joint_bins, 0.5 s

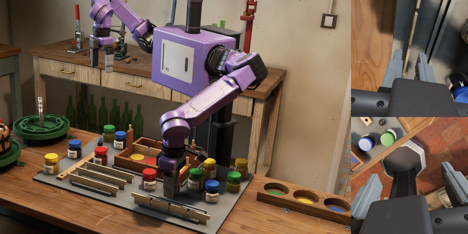R joints 148 40 54 117 101 96 -150, 400 -142 306, 0 0 -100, 0 -100 0, 94. L joints 117 55 36 72 -41 -79 -40, 554 478 91, 0 0 -100, -91 -41 0, 23. Torso joints 744. Base. Camera 1350 1353 789, -63 -69 -36, -75 66 6

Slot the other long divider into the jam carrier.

128 128 128 128 128 128 128 255 106 122 129 119 125 149 117 63 128 128 128 128
